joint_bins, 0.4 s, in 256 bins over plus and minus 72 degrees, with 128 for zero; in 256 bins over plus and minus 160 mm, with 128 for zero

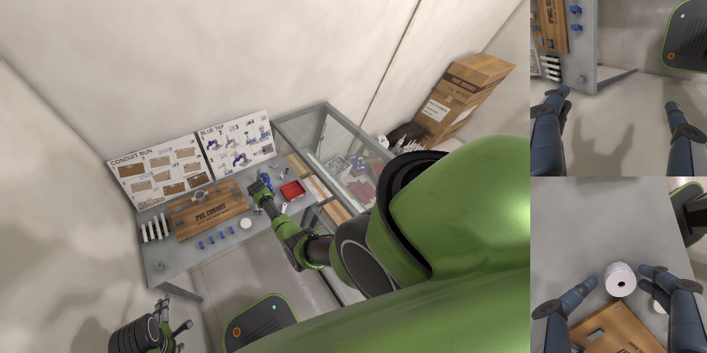R joints 2 13 63 -17 -48 -145, 559 -249 21, -11 9 -99, -87 47 14, 55, tips 0 -37 145, 12 34 146, -12 35 146. L joints 0 -41 138 0 -112 0, 242 221 194, 43 0 -90, -90 0 -43, 126, tips 0 75 145, 12 -74 147, -12 -74 147. Torso joints 836. Camera 95 -35 983, 52 -29 -80, -48 -88 0

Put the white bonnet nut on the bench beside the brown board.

128 124 146 131 114 123 111 128 134 128 128 128 128 128 128 128 128 128 128 128 128 128 255 128 128 128 128 128 128 128 128 128 128
